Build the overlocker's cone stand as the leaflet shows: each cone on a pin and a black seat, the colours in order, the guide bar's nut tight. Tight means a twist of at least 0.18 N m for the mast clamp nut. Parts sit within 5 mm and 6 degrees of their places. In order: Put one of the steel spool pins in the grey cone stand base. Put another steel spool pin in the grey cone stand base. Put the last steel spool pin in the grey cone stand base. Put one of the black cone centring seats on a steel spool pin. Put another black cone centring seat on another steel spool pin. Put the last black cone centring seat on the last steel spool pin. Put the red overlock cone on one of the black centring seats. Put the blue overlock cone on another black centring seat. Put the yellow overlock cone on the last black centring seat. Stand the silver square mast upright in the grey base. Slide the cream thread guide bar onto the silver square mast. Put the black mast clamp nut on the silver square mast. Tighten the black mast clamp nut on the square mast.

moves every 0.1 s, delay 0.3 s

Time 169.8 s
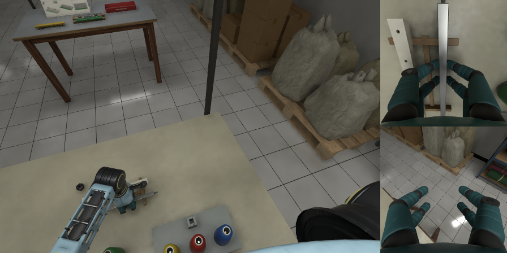C551 R630597314540566564585500447055t519464631i519536631m481536631r481464631e576610229 L438686308500600501532501405007t519510630i519487631m481488631r481511630e425616234

L536451491506501479500
L538453490507501476500
L537457490508501475500
L533462491508501474500
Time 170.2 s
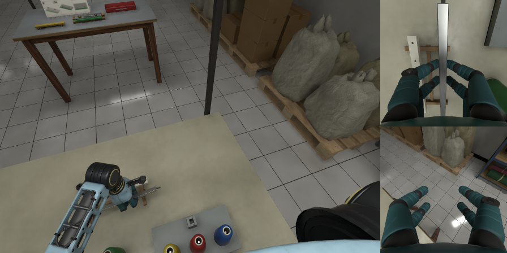C551 R630597314540566564585500447055t519464631i519536631m481536631r481464631e577610230 L446672307514599505532500405007t519510630i519487631m481488631r481511630e425617228

L529466491508501474500
L524471491508501474500
L520475490508501474500
L517478490508501474500t500475485i500541468m500541468r500460470
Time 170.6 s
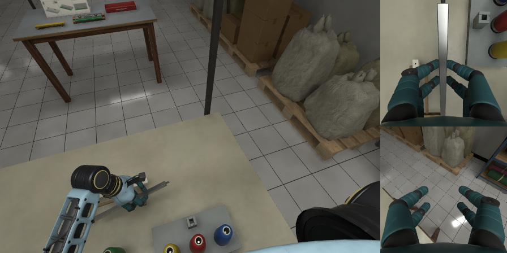C551 R630597314540566564585500447055t519464631i519536631m481536631r481464631e576610230 L457659304540591513531500405007t519510630i519487631m481488631r481511630e427619222

L516480490508501474500
L515481491508501474500
L515481491508501474500
L516480490508500474500
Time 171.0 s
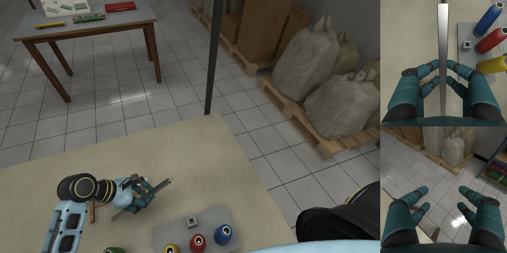C551 R630597314540566564585500447055t519464631i519536631m481536631r481464631e576610230 L464651302564574520530500405007t519511630i519488631m481488631r481511630e429619215

L519479490508500475500
L524477489508500475500
L529474488508501475500
L536471486508501474500
